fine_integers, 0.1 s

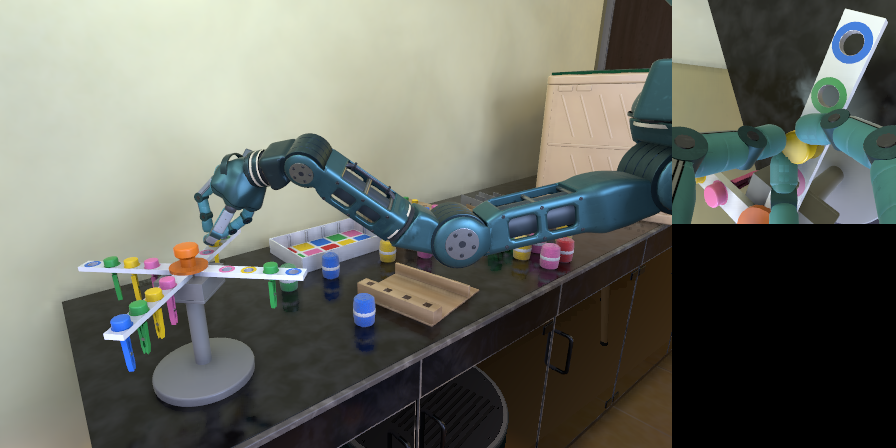R 456 649 224, 47 43 -77, -57 -52 -63, 12, tips 0 -8 146, 15 9 151, -16 9 151. Base. Camera -303 754 475, 86 -40 -32, -43 -90 -4
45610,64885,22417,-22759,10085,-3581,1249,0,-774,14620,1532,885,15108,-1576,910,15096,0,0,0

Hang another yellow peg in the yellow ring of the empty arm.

45637,65110,20899,-22829,10104,-3561,0,0,-802,14656,-7,-9,14275,-49,23,14269,-6,0,5
